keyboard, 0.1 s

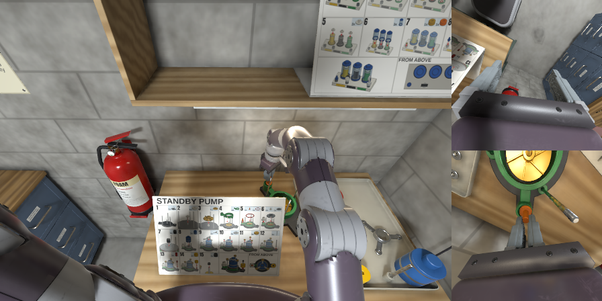R 188 690 553, 0 100 0, -73 0 -68, 11. L -383 589 117, 1 100 0, -96 1 -28, 94. Base. Camera 805, 0 69 72, 100 0 0

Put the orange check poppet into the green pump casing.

R> a1 x11
